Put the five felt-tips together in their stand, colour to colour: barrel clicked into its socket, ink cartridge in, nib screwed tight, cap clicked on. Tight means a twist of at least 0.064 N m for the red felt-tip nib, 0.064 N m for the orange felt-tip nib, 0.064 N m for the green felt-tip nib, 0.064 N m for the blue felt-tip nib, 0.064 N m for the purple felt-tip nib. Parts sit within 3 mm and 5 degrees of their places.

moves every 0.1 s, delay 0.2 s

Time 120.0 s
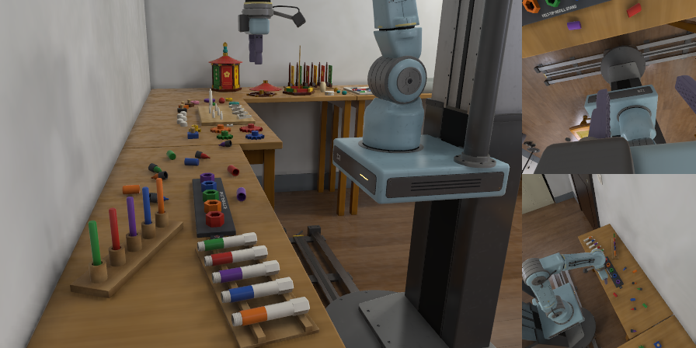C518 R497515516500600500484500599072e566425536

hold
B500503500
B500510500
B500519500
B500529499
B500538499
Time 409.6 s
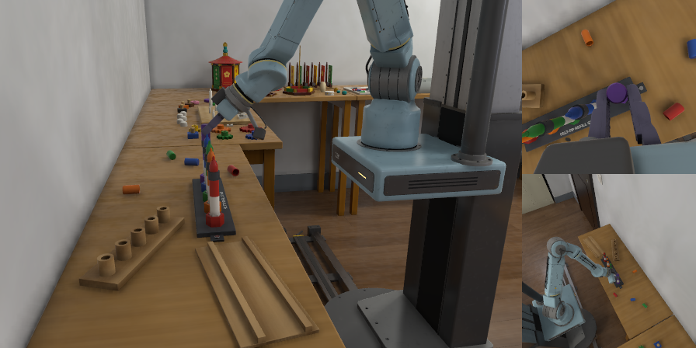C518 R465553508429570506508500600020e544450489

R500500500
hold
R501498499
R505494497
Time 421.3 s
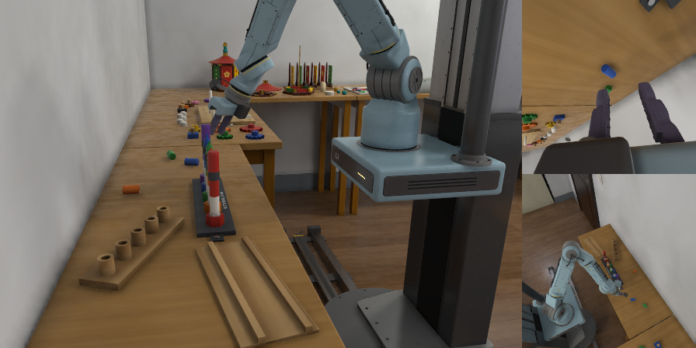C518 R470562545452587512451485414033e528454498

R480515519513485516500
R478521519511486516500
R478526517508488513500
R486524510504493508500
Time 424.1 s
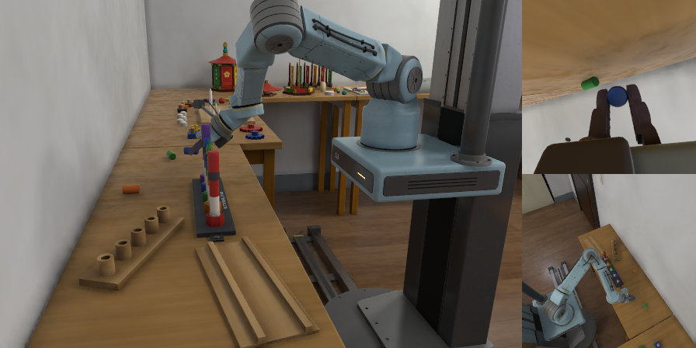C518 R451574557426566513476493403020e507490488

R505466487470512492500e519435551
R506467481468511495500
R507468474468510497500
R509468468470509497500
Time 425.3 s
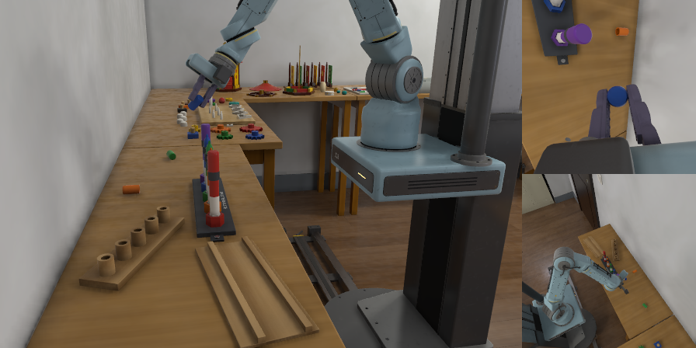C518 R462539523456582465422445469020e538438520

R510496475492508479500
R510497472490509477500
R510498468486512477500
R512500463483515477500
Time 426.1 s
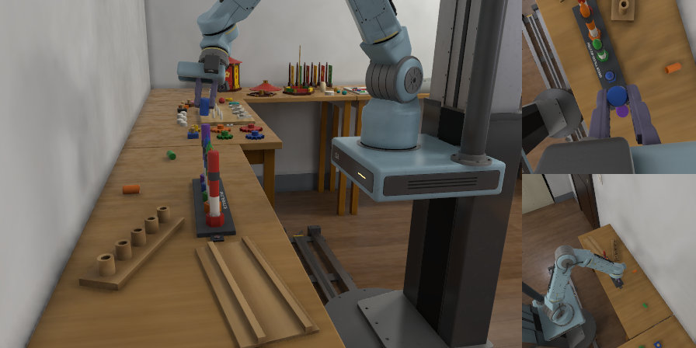C518 R470539497494581442400496506020e532443516

R501511499
R500505500
hold
hold
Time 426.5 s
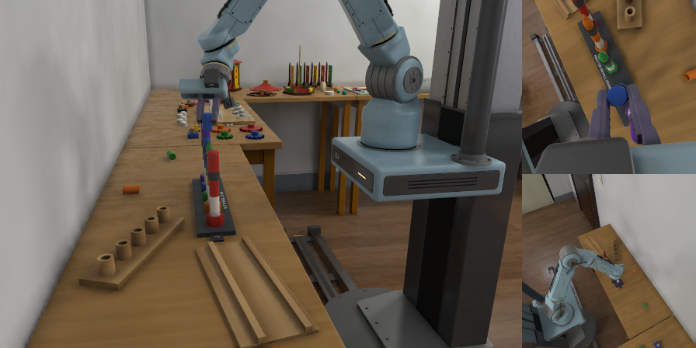C518 R471544494494579439400500510020e529445515

R499504499499500500500
R499508499498500500500
R499512500
R500514500
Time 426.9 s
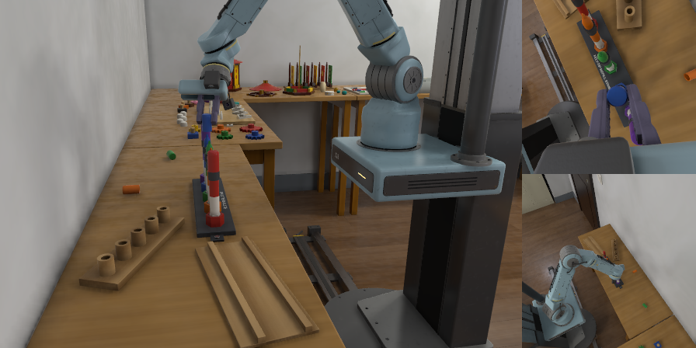C518 R471545494494579438400500510020e529445515

R500514500
R500513500
R500511500
R500509500
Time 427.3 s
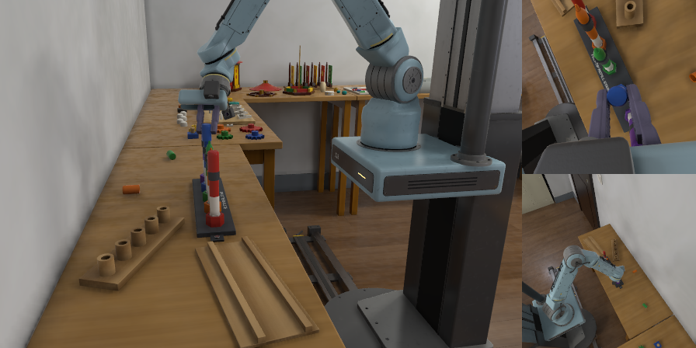C518 R471551494494578438400500510020e525448514

R500509501
R500511500
hold
hold
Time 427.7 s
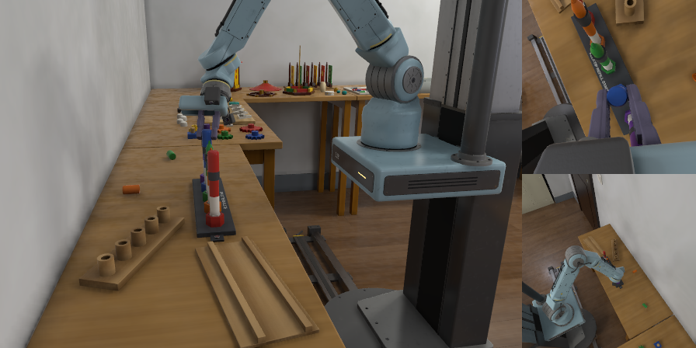C518 R471553494494577437400499509020e523450514

R501506499501500499500
R501502499501500499513
R501501498
hold
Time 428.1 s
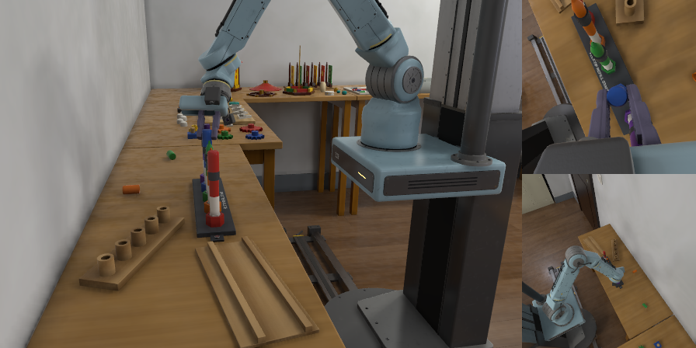C518 R471553494494577437400499509020e523450514

hold
R500499501
R502494505
R504488510
R502480518502499501500
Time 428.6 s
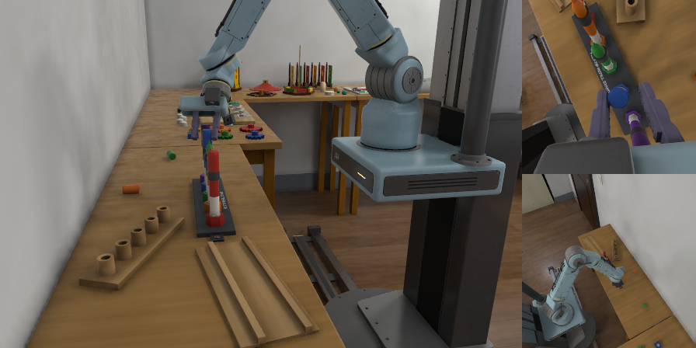C518 R471553494494578437400500509033e524449514

R498474526505498503500
R490476535511497507500
R482485541518495511500
R475495547522495516500e507498492
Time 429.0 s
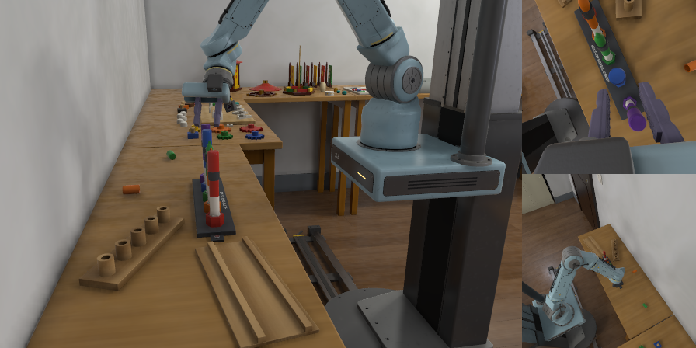C518 R472544503493581442400496507033e530443519

R471503551524495520500
R470510552525496519500
R469514553525498516500
R472518551524499510500
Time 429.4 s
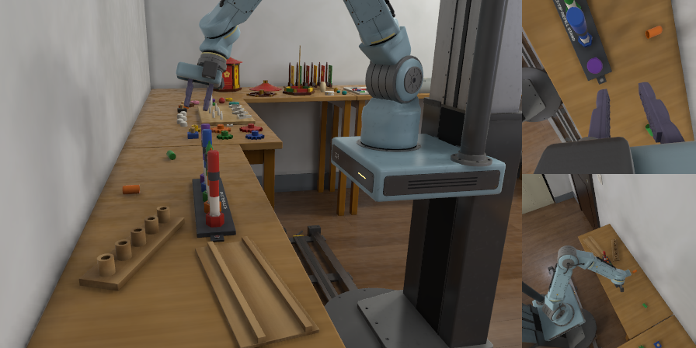C518 R462542521478591465403475497033e532443516

R473522552525499504500
R474525550527498497500
R476528548529497492500
R478531544530496490500
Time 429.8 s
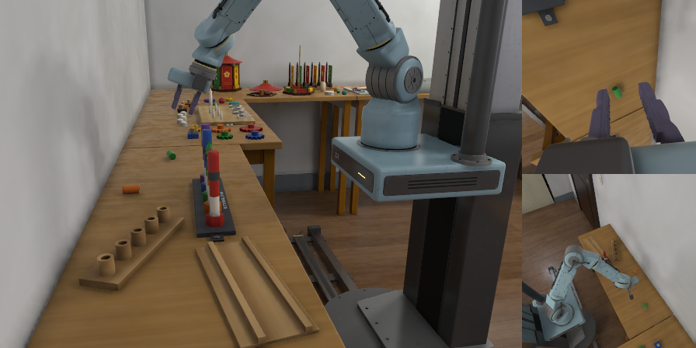C518 R450549544464593499408465483033e523451512

R481533539529495491500
R485536531524495493500e474561478
R489539523520495496500e479556484
R494532514512497498500e487540490
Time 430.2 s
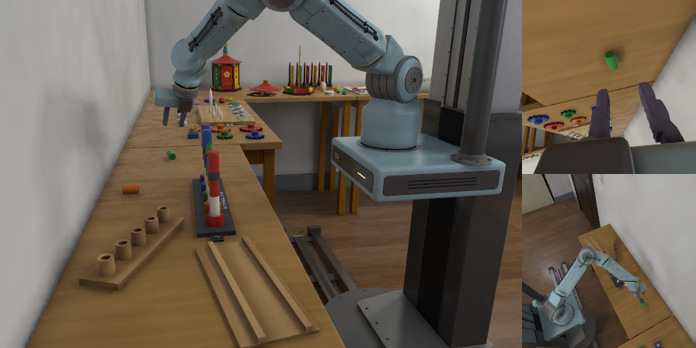C518 R441561564476590536406488467033e508475498

R498523505506498499500e493524495
R499513501
R500505500
hold
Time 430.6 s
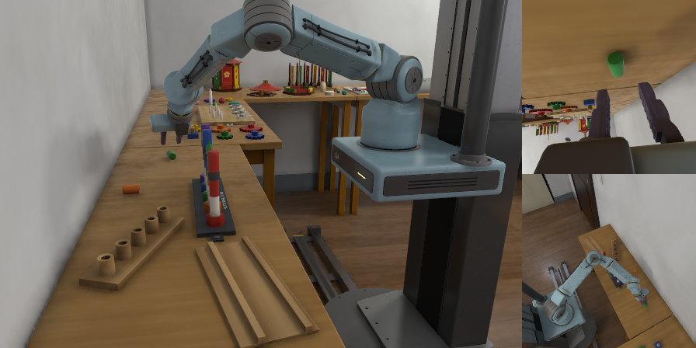C518 R438574571478582552408500461033e502493494

hold
R498510503
R496519506
R496522507500501500500
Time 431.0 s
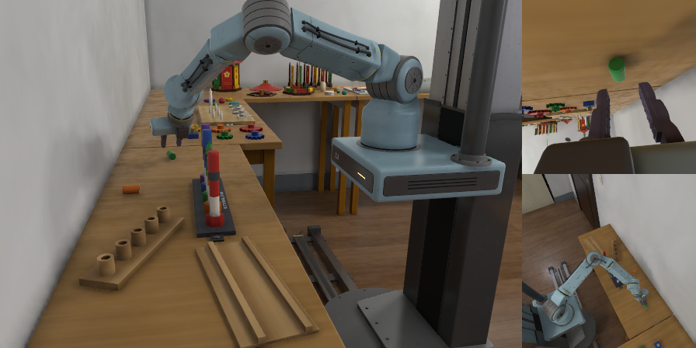C518 R438575571478582553408500461033e501494494

R496518506
R497512504
R499506502500500500467
hold
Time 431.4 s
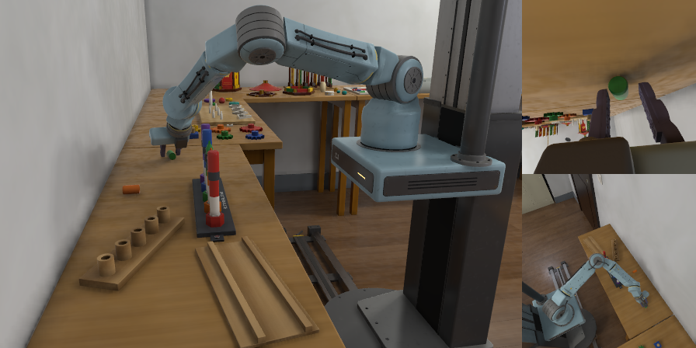C518 R436584573478582553408500462033e498500497

R500501500
hold
hold
hold
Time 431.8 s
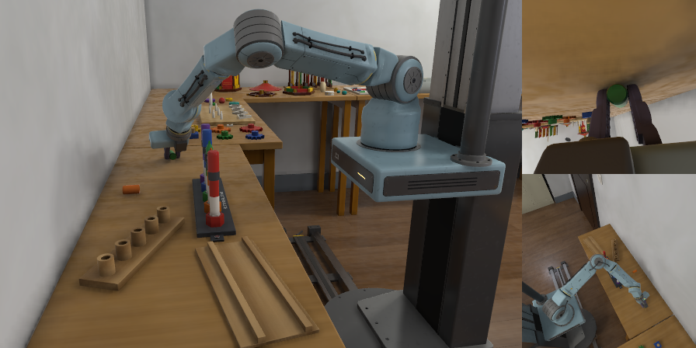C518 R436585574478582553408500462020e497501497

R500499500
R500493500
R500485500499500500500
R501472497497503499500
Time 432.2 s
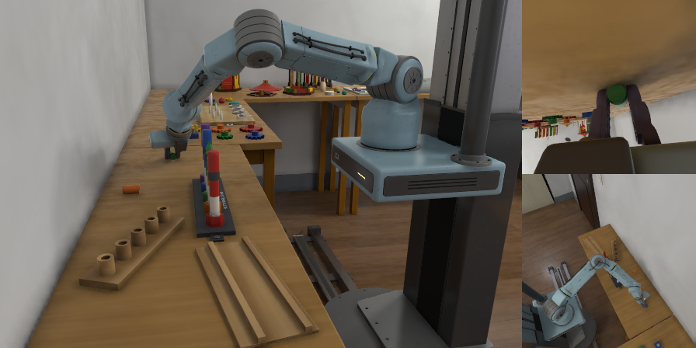C518 R436585574478582553408500462020e497501497

R503461492493506497500
R508454483486512495500
R512453474480517494500
R516457463476520494500e515453517
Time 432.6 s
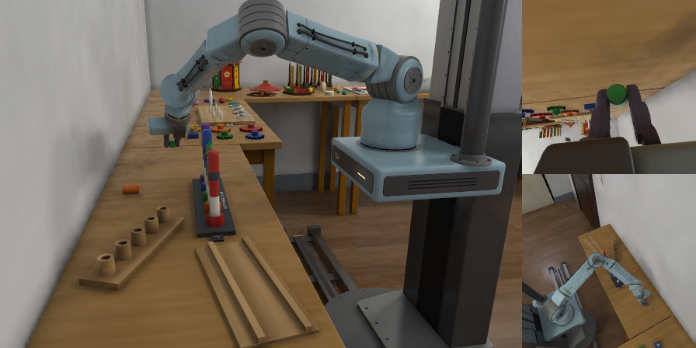C518 R437574572482585549406500466020e500493497

R518463456475520496500
R520469451475520498500
R521475447474521499500
R522480445474521501500
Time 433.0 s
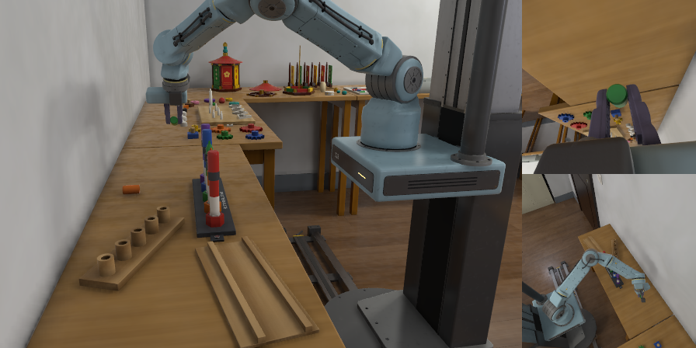C518 R443555557497598522400499492020e506474503

R522483444474521503500
R522485442474520506500
R521487441475520508500
R521490443476520509500
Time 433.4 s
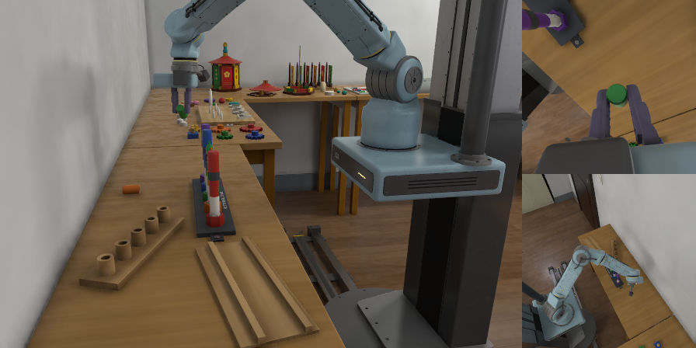C518 R452546534496599485403499523020e518458506

R520492444477520510500
R517494452481517510500
R515496461486514510500
R513497465487513509500
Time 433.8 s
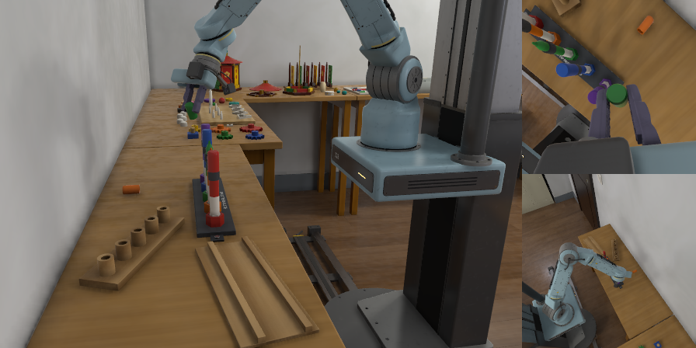C518 R460541509473585455415500552020e533445509

R513498466488512509500
R512500467490511509500
R512500468491510509500
R511503470493508507500
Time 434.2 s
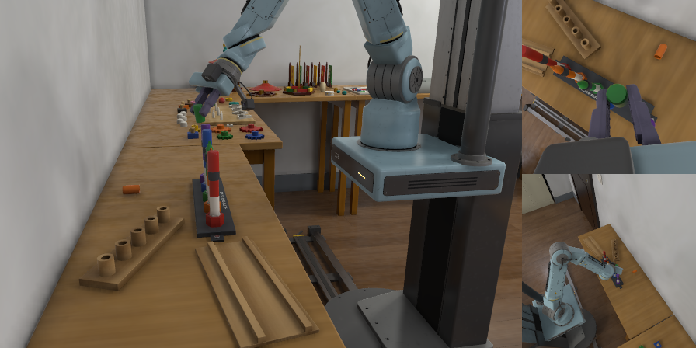C518 R466540493451570447427500568020e541441508

R511507471495506505500
R508510479
R503511492499501501500
R500508499
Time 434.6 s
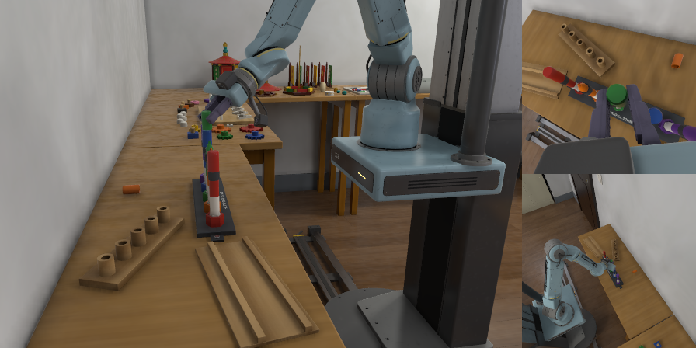C518 R471541479438558448435500576020e546443499

R500504500
hold
hold
R499502500
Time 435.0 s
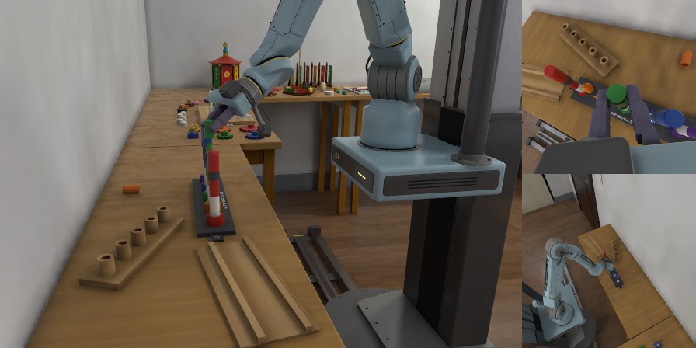C518 R472545477437557448436500577020e545445496

R498505501
R498510500500500499500
R500513500
R500514500
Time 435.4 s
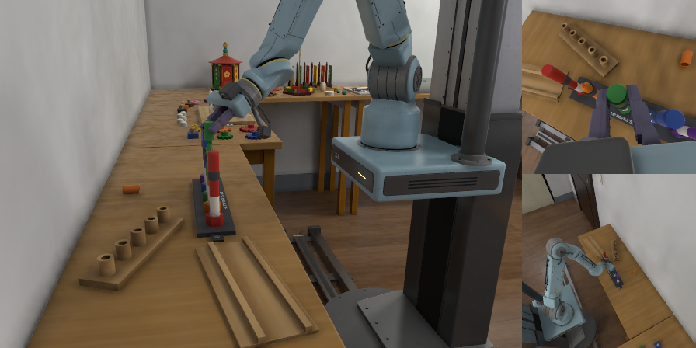C518 R472546477437557448436500577020e544446495

R500513501
R499511501
R499510500
R500508500e497508492
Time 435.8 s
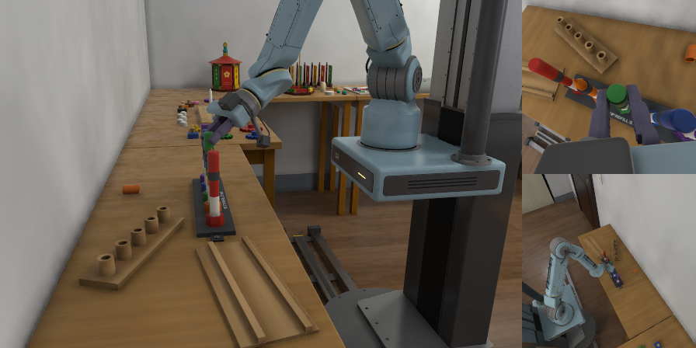C518 R471552478437558448436500577020e539451492

R500511500500500499500
hold
hold
hold
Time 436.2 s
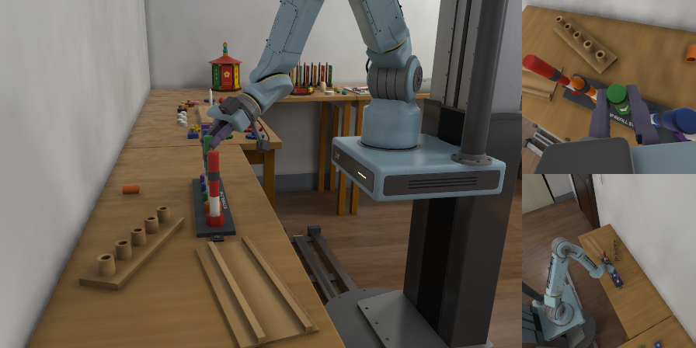C518 R471553478436556447436500577020e539452490

R500506499
R500502498501500498513
R500501498
hold
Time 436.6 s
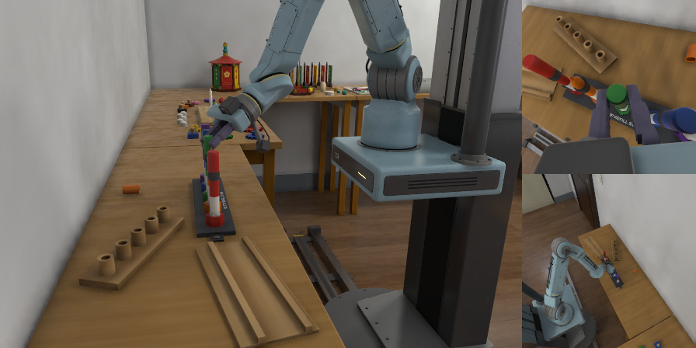C518 R471553478437557447436500577020e539452490

hold
R501499501
R505496502
R509492505
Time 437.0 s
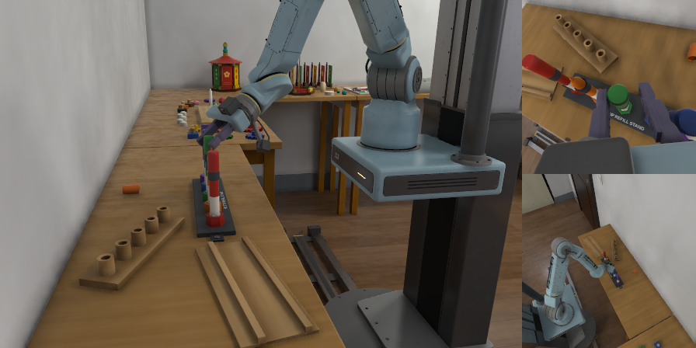C518 R471553477437557447436500577033e540451490

R511488509
R508485513502501500500
R494485512507502499500
R477488509512503498500e511492504
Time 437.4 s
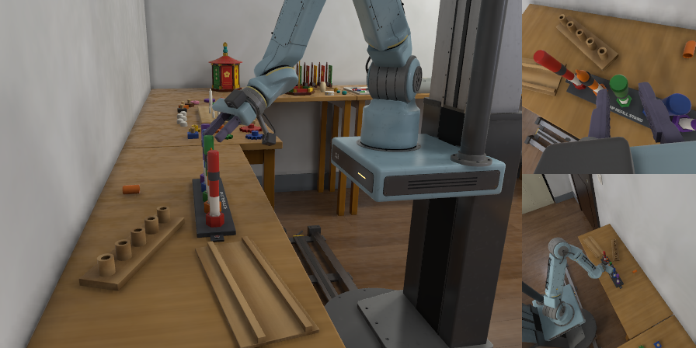C518 R475549480437558448436500577033e542448493

R466492508518505498500e510501492
R462494508523507499500e506506487
R462495508524508499500
R465498507521508498500
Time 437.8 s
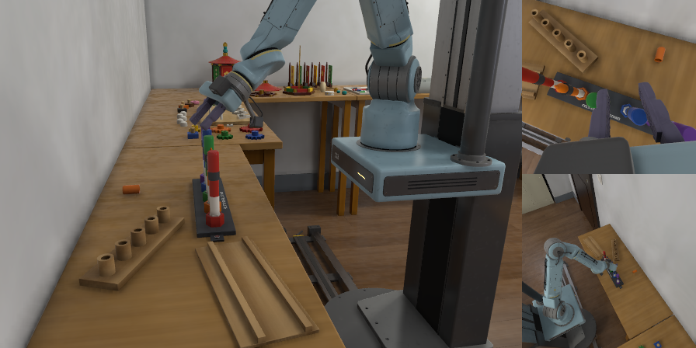C518 R465544484436569465440485579033e547445495

R468500507518508498500
R470500507517509498500
R470501507514509496500e465505525
R471503507510509494500e464511521
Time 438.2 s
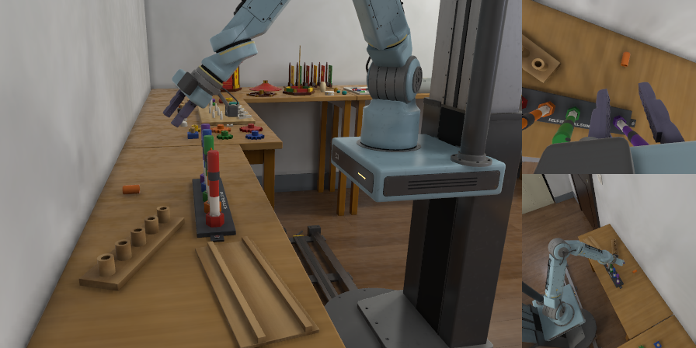C518 R450544488437577495449463578033e542447496

R472507507508509492500e467517511
R471511506506510489500e465524507
R470519506502512484500
R471528507498513480500
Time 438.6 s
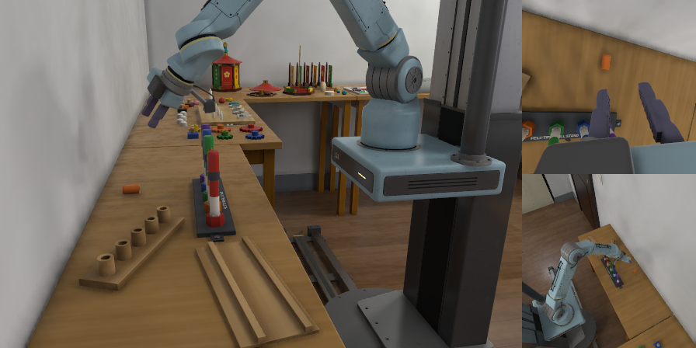C518 R436546491448584517455457578033e523454505

R477537506495512477500
R485542504494511477500
R491543502495509480500
R495538501497507485500
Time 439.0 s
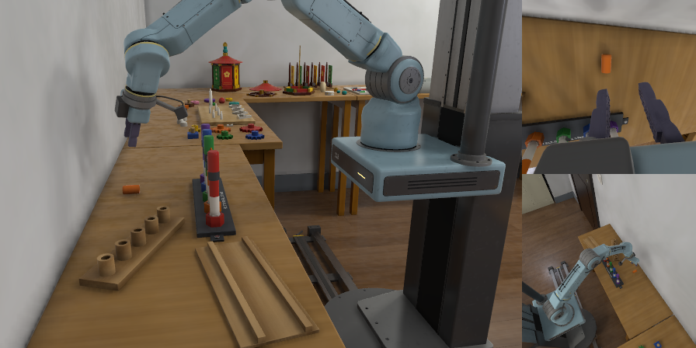C518 R426559493477596519459473587033e507468510

R499528500499504491500
R499518500
R500507500500500500500
hold
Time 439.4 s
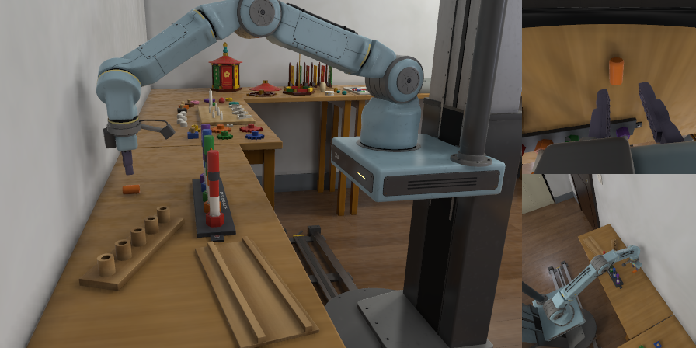C518 R424574493497599516462484591033e495489512

hold
hold
R499510502
R498521503
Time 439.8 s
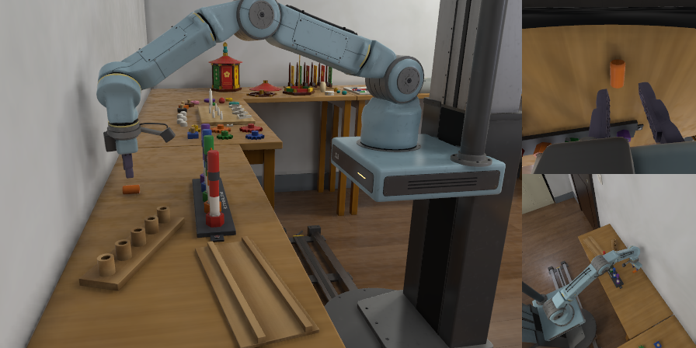C518 R424575493497599516463484591033e494489512

R497524503
R498520502
R499513502
R499507501499500500467
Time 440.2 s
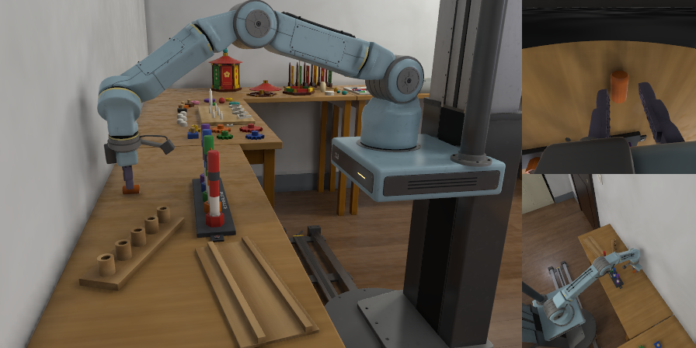C518 R424584494497599516462484591033e492495512

hold
hold
hold
hold
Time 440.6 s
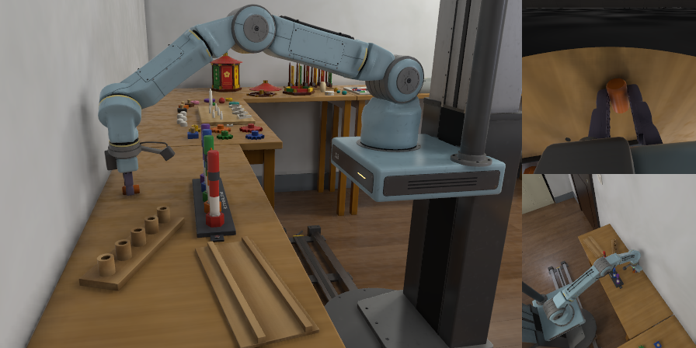C518 R423586495497599515463485591020e492496512

hold
R500499500
R500492500
R500482500500499501500
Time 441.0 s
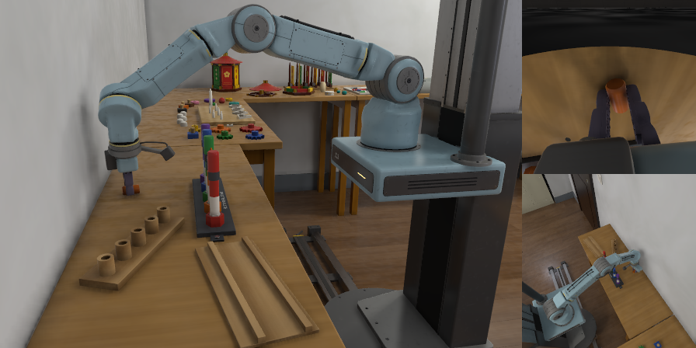C518 R423585495497599515462485591019e492496512

R501468499498498505500
R502457498494498510500
R504451497491497516500e523442519
R506451494489496520500e529440521
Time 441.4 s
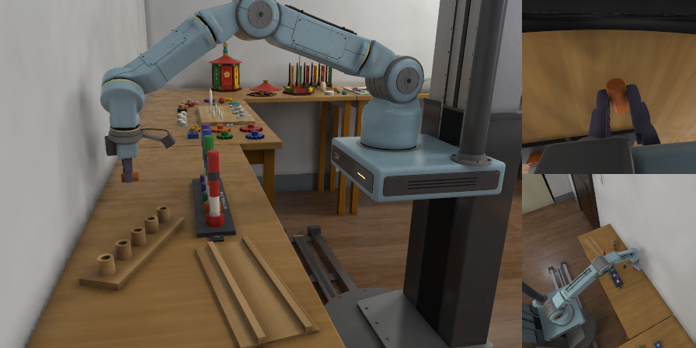C518 R424573494489599511462486591019e496483515

R511451491487496522500e535442517
R517452487487497523500e540447509
R521455485487497522500e544453500
R523465484489497520500e543464488
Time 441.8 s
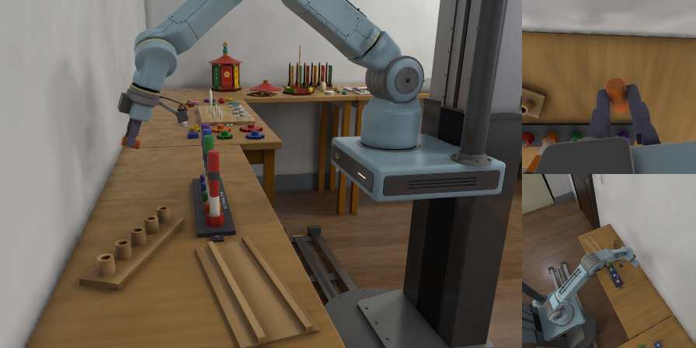C518 R428551491457590493461489592019e511458521

R524473484490497518500
R526476482489497517500
R528479481489498517500e540485469
R529483480490498517500e536490472
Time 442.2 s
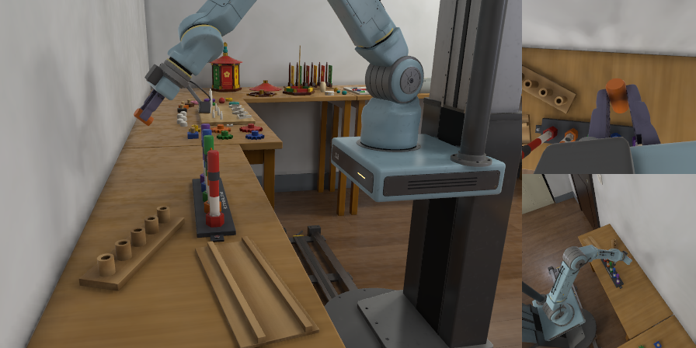C518 R438539485437575479460492591019e525447516

R529485481490498518500e531494475
R532488479490498518500e526498477
R534492478489499519500
R535496478488499519500
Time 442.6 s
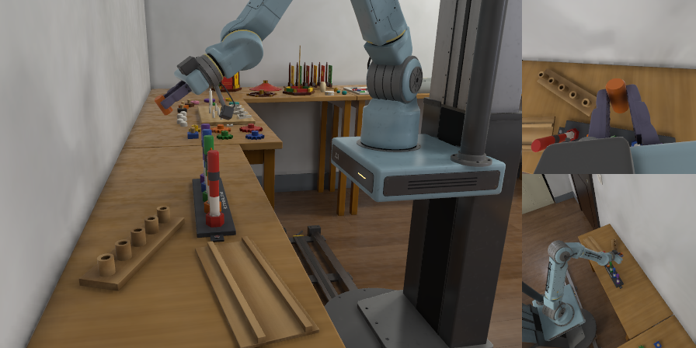C518 R452531475420549466459496591019e544442502

R534502479489499518500e513516463
R533507480489499518500e515526451
R529515481490499516500e511536448
R522526485492499512500e501542452
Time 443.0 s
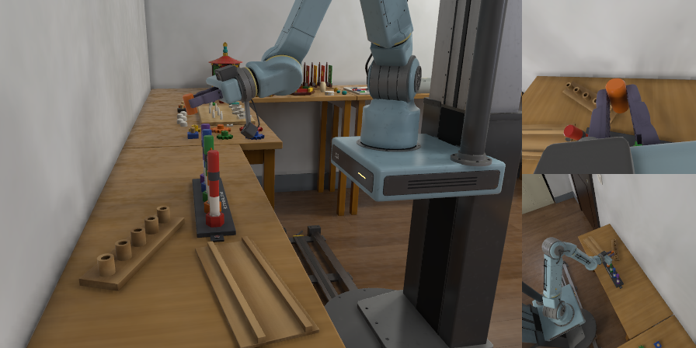C518 R465530468411523460459498591019e549445493

R514530490495500508500e493540463
R506527495498500504500e491531476
R501516499
R500507500
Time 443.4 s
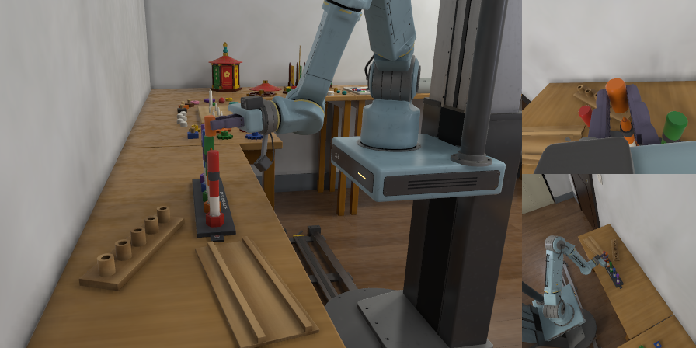C518 R474540462409504459459500591019e550461473

hold
hold
hold
R499505501499500501500
R498510502499500502500
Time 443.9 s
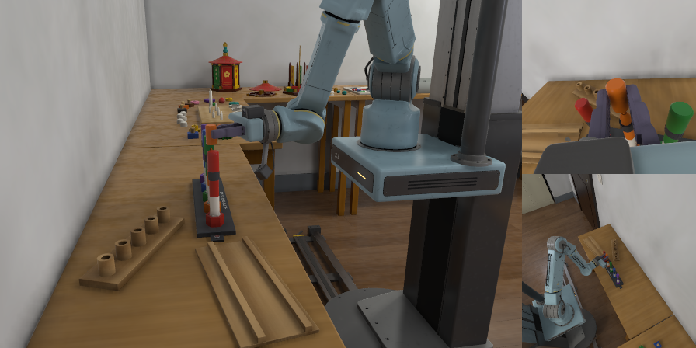C518 R474543462409504458458500591019e549466470

R498513501
R499513500500500501500
R500514500
R500513500
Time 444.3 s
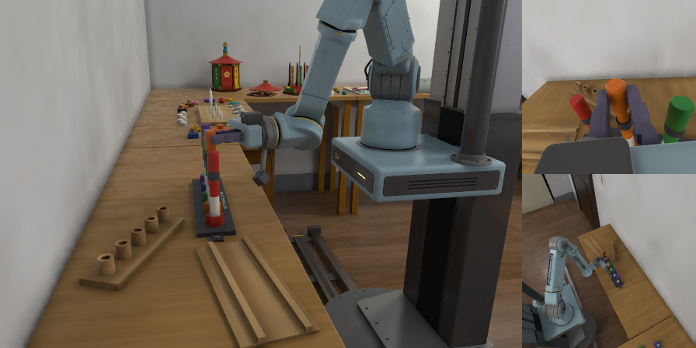C518 R473546462409502458458500591019e547470468

R500511501
R499510500
R499509500
R499511500
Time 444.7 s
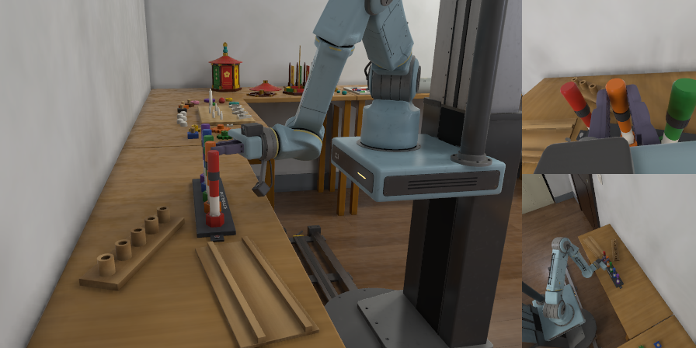C518 R473552462409501458458499591019e545476465

hold
R500509500
hold
hold
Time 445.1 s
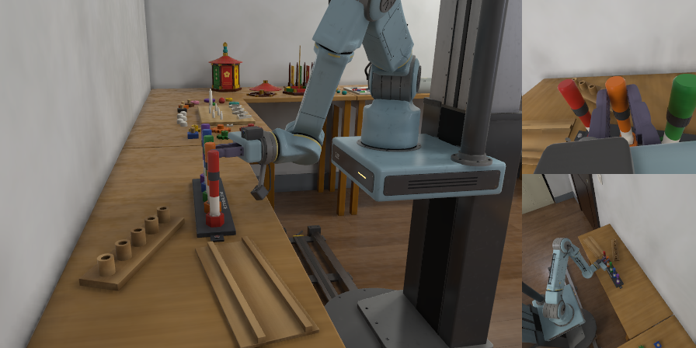C518 R473553462409499458458499591019e544478463

R501505500
R502502500500500497514
hold
R501500500
hold
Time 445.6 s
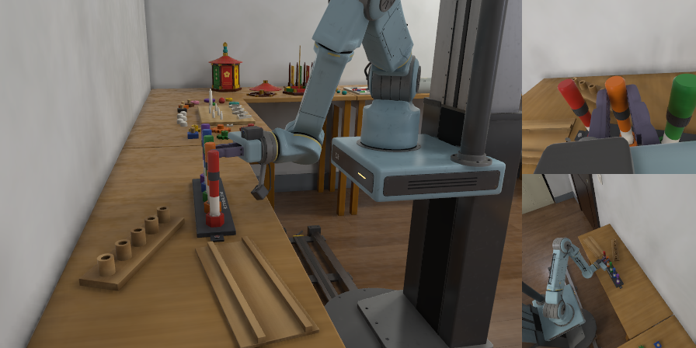C518 R474553462409500458458499591022e544478464

R501500500
R508500501
R515499503
R517494505
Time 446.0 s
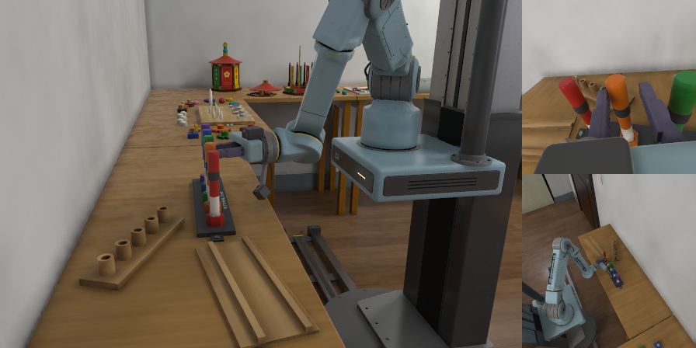C518 R474553463409501458458500591033e545477464

R514486507
R507470504
R501455500
R497450499
